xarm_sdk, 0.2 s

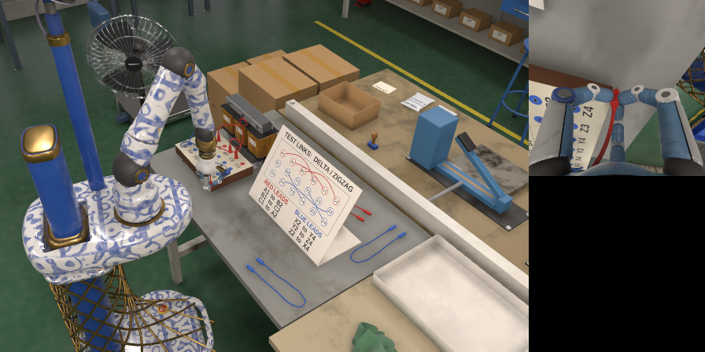R 325 180 51, 1 0 -100, -100 -7 -1, 7, tips 0 -14 133, 9 6 130, -8 7 131. Base. Camera 63 -1267 1359, 24 72 -65, 95 -30 1
arm.set_servo_cartesian([325.4, 179.5, 50.9, -179.4, 0.2, -85.8])
arm.set_gripper_position(45)
arm.move_thumb(0.0, -14.2, 132.6)
arm.move_index(8.7, 5.5, 130.3)
arm.move_middle(-8.4, 6.7, 130.8)
base.move(0.0, 0.0, 0.0)

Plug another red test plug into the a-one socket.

arm.set_servo_cartesian([324.5, 176.8, 88.6, -179.5, 0.1, -85.8])
arm.set_gripper_position(0)
arm.move_thumb(0.0, -9.3, 129.5)
arm.move_index(5.9, 3.2, 128.5)
arm.move_middle(-6.8, 4.2, 128.6)
base.move(-0.2, -0.1, 0.0)
